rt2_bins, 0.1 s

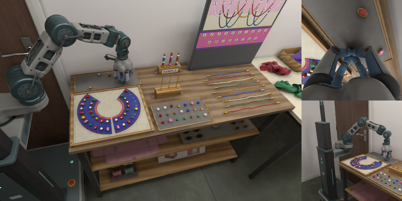R 230 -598 28, 0 -1 -100, 24 -97 0, 4, tips 0 -11 156, 11 0 156, 0 12 155, -12 0 155. Base. Camera -612 -480 787, 63 -23 -74, -26 -96 7

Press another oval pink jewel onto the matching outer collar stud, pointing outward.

0 129 128 128 128 128 128 255 128 128 128 127 128 127 128 127 128 128 128 128 128 128 128
